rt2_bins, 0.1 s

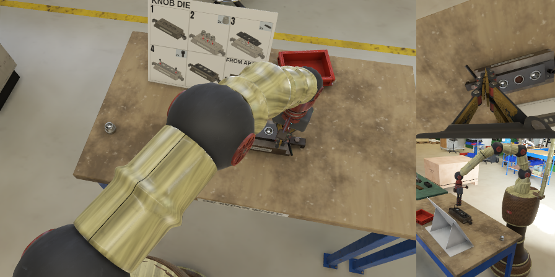R 577 -337 86, 1 1 -100, 30 95 1, 0. Base. Camera 89 -196 968, 47 8 -88, 13 -99 -2

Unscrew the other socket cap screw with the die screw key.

0 141 118 128 128 127 133 254 128 128 128
